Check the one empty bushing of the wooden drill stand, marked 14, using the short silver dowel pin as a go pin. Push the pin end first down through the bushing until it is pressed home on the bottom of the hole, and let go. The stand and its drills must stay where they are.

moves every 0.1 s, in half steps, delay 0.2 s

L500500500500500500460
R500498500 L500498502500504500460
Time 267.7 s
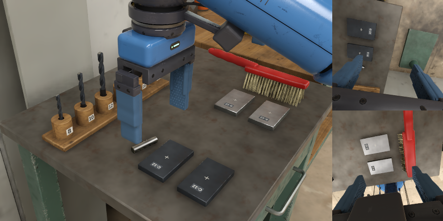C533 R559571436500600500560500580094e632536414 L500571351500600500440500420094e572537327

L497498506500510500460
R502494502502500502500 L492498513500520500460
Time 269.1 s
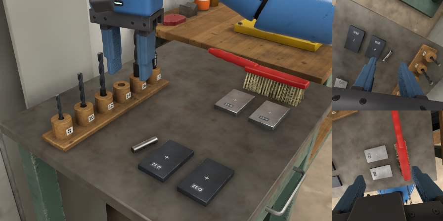C533 R562559443481598507565507576094e639538414 L488564376502600502410501544044e556528340

R503488504502502504500 L495488528502540502500
R503492504502502502500 L496492518502528500500
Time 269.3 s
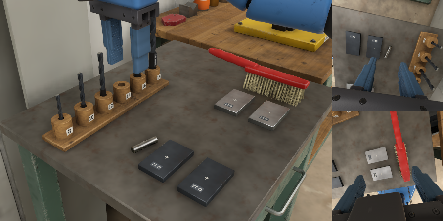C533 R563557444479597508565508576094e640539413 L487563380503600502423501563044e554525342

L497494512502518500500
R500498500
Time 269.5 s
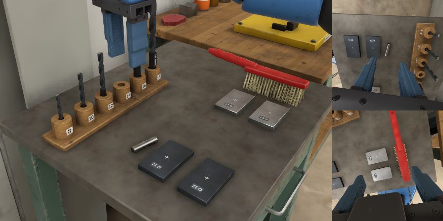C533 R563556444477597509565508575094e641539413 L486562383502600502432500573044e552524344

R500498500 L502500502500502500500
hold
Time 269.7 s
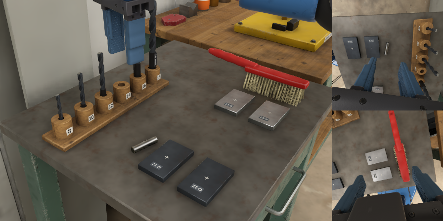C533 R563556445477597509565508575094e641539413 L486561384503600502436500577044e552523345

hold
hold
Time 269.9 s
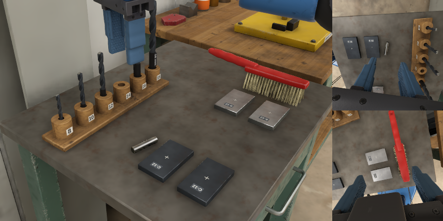C533 R563556445477597509565508575094e641539413 L486561384503600502436500577044e552523345

R500504500 L500504498
R500514500e502516500 L500514498e500516498
R500528498e502532500 L500528500e500532500
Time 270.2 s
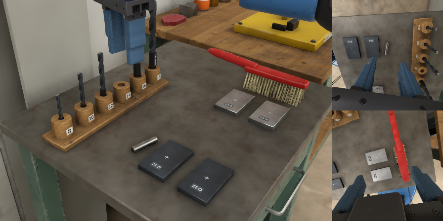C533 R563556445477597510565508575094e641539413 L486561384503600502436500577044e552523345

R500542498e502542498 L500542500e500542500
R500550500e506544499 L500550502e502544498
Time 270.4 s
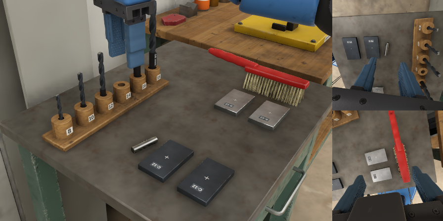C533 R563558445477597510565508575094e641540413 L486564384503600502436500577044e552524345

R500550502e506544499 L500550500e502544498
R502542500e502542500 L500542500e500542498
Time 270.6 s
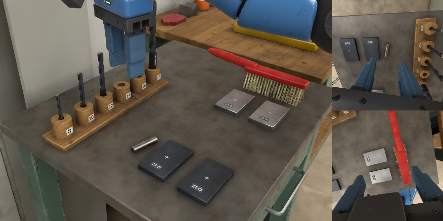C533 R563563444477597510565508575094e641545413 L486569384503600502436500577044e552529345

R502542498e502542500 L500540500e500542500
R500540498e502542500 L502540500e500542500
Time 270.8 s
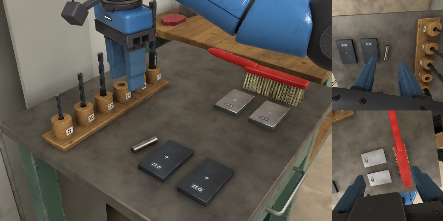C533 R563569445477597510565508575094e642549413 L486575384503600502436500577044e552534345

R500540500e500540500 L502540500e502542500
R500538500e500540500 L500538500e500540500
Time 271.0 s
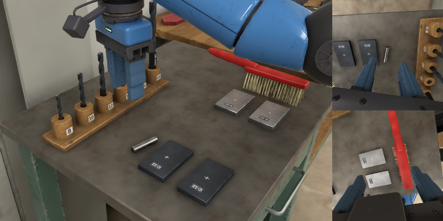C533 R563574444477597509565508575094e642554413 L486579384503600502436500577044e552538345

R500538500e502540500 L500538500e500540500
R500538500e500540500 L500538498e500540500
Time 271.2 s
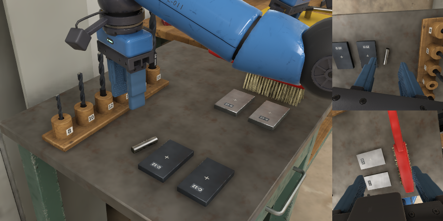C533 R563578444477597510565508575094e642558413 L486584384503600502436500577044e552543345

R500532500e498540502 L500532498e500540500
R502518500e496532502 L500518500e498530502
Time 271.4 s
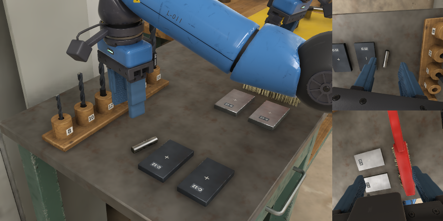C533 R563582444477597510565508575094e642563413 L486588384503600502436500577044e552547345

hold
hold
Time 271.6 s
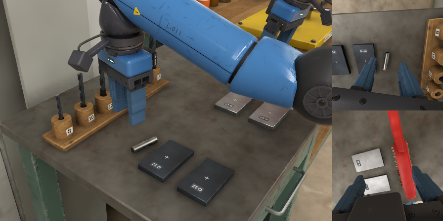C533 R563586444477597509565508575094e642567413 L486591384503600502436500577044e552551345

hold
hold
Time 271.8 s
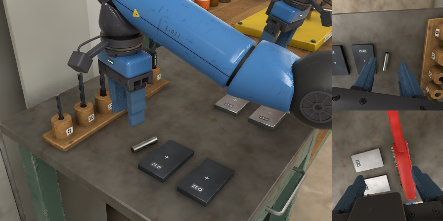C533 R563586445477597510565508575094e641569413 L486591384503600502436500577044e552553345

hold
L507520505500498500484
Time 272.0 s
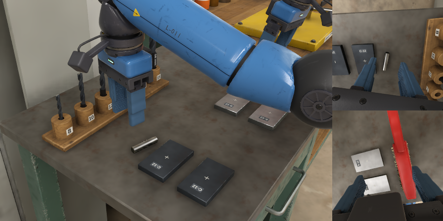C533 R564586445477597510565508575094e641569413 L486591384503600502436500577044e552553345

L513544510
L511564509
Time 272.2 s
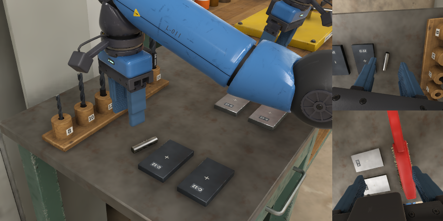C533 R564586444477597510565508575094e641569413 L486592384503600502436500577044e552553345

R500500500 L503570504
L500548500
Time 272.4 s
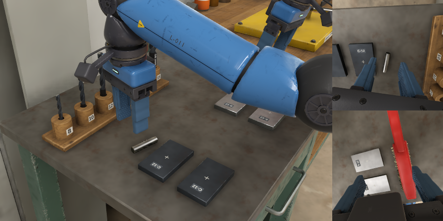C533 R563586444477597509565508575094e641569413 L488598386503600502436500576044e553554345

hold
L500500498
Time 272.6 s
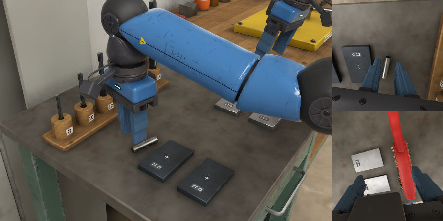C533 R564586445477597509565508575094e641569413 L488605386503600502436501576028e554555345

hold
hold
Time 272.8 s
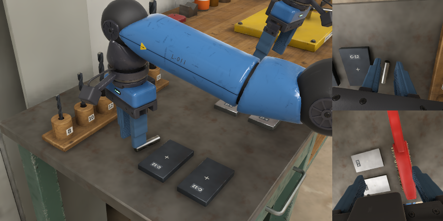C533 R563586445477597509565508575094e641569413 L488606386503600502436500576028e555555344

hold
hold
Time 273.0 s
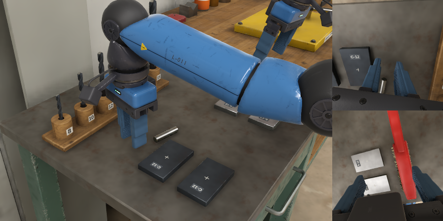C533 R563586444477597510565508575094e641569413 L488606386503600502436500576028e555555344

L507498507502498500493
L516498514
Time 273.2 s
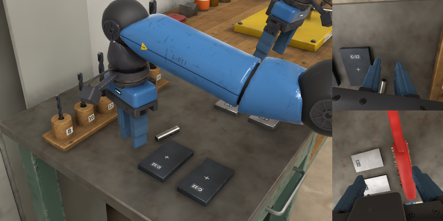C533 R563586445477597509565508575094e641569413 L488606386503600502436500576028e555555344

L529496526
L540496535
